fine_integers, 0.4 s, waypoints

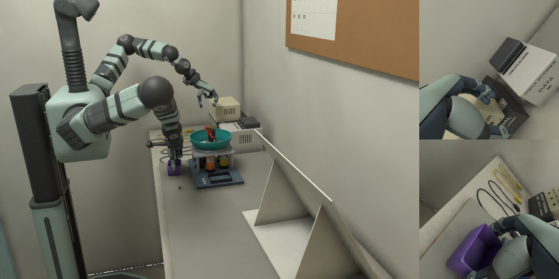R 357 -19 50, 1 0 -100, 16 99 0, 67, tips 13 -1 104, 20 79 105, 5 79 105, -8 34 55. L 540 260 196, 1 0 -100, -100 1 -1, 45, tips 12 -10 105, 20 -68 105, 6 -68 105, -9 -34 55. Base. Camera 288 -1310 620, 15 93 -35, 98 -18 -5
35680,-1876,4962,2503,31246,53,6714,1252,-96,10437,1974,7859,10539,547,7896,10534,-820,3354,5501,54014,25986,19618,-22091,22243,-49,4480,1220,-1047,10481,1984,-6805,10524,576,-6769,10518,-852,-3380,5509,0,0,0

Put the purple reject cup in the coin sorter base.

35888,-2080,7336,2845,31229,48,5060,1302,1563,10485,1975,7014,10583,547,7200,10434,-820,3354,5202,54017,25985,19613,-22086,22239,-62,4510,1232,-1065,10483,1981,-6768,10525,572,-6775,10514,-854,-3373,5497,0,5,-1
